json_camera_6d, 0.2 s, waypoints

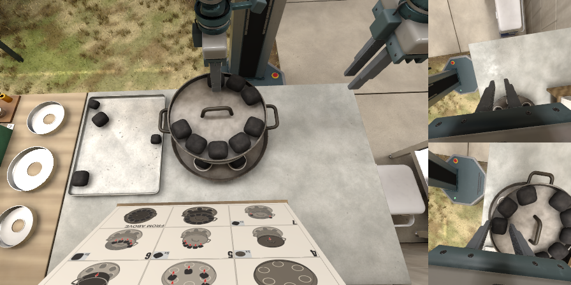R 5 -179 556, 3 34 94, 2 94 -34, 55. L 326 -151 471, 3 35 94, 2 94 -35, 27. Camera 1426, -3 -34 -94
{"right": {"position": [0.005, -0.179, 0.556], "rotation": [0.999, -0.033, -0.023, 0.023, 0.939, -0.344], "gripper": 0.055}, "left": {"position": [0.326, -0.151, 0.471], "rotation": [0.999, -0.026, -0.024, 0.016, 0.938, -0.347], "gripper": 0.027}}

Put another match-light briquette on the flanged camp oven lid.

{"right": {"position": [0.003, -0.185, 0.540], "rotation": [0.999, -0.033, -0.026, 0.022, 0.938, -0.346], "gripper": 0.055}, "left": {"position": [0.326, -0.151, 0.471], "rotation": [0.999, -0.026, -0.024, 0.016, 0.938, -0.347], "gripper": 0.027}}
